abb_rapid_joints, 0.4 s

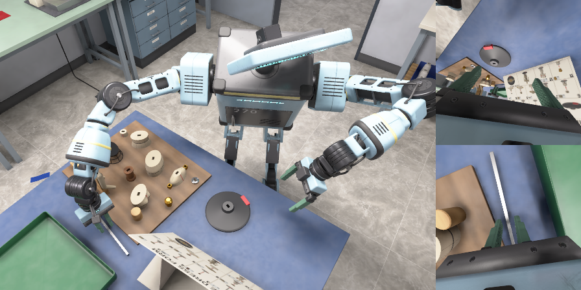R joints -38 132 26 62 -38 55 -62, 592 -510 32, 13 16 -98, 76 -65 0, 26. L joints -23 137 54 113 130 -42 -30, 489 110 201, 13 -55 -82, 98 21 1, 110. Torso joints 389. Base. Camera 1066 -51 1092, -64 -8 -76, -11 99 0
T_ROB_R: MoveAbsJ [-38.0,132.0,25.8,62.0,-37.9,54.8,-62.2], vmax, fine, tool0;
T_ROB_R: g_MoveTo 26.1;
T_ROB_L: MoveAbsJ [-22.8,137.0,53.5,113.1,129.8,-41.6,-29.7], vmax, fine, tool0;
T_ROB_L: g_MoveTo 110.0;
Set_torso [389.1];
Set_base [0.0,0.0,0.0];

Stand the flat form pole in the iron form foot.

T_ROB_R: MoveAbsJ [-40.4,132.3,26.3,61.6,-37.5,53.0,-62.6], vmax, fine, tool0;
